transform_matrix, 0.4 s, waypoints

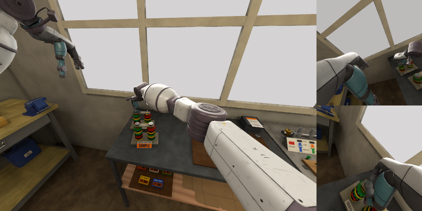R 912 260 148, 0 0 -100, 83 55 0, 12, tips 24 35 133, 26 80 135, 9 55 88. L 669 461 530, 0 0 -100, -99 -17 0, 119, tips 22 14 152, 30 -130 154, 6 -130 154. Base. Camera 172 9 662, 85 9 -52, 10 -99 0
right matrix: -0.551 0.835 0.003 0.912 0.835 0.551 0.002 0.260 0.000 0.003 -1.000 0.148; gripper: 0.012; thumb: 0.024 0.035 0.133; index: 0.026 0.080 0.135; middle: 0.009 0.055 0.088
left matrix: 0.171 -0.985 0.002 0.669 -0.985 -0.171 0.000 0.461 0.000 -0.002 -1.000 0.530; gripper: 0.119; thumb: 0.022 0.014 0.152; index: 0.030 -0.130 0.154; middle: 0.006 -0.130 0.154
base: 0.000 0.000 0.000

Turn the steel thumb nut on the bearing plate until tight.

right matrix: -0.550 0.835 0.007 0.912 0.835 0.550 0.003 0.260 -0.002 0.007 -1.000 0.149; gripper: 0.011; thumb: 0.009 0.036 0.133; index: 0.041 0.078 0.135; middle: 0.009 0.055 0.086
left matrix: 0.170 -0.985 -0.001 0.669 -0.985 -0.170 -0.006 0.461 0.006 0.002 -1.000 0.530
base: 0.000 0.000 0.001
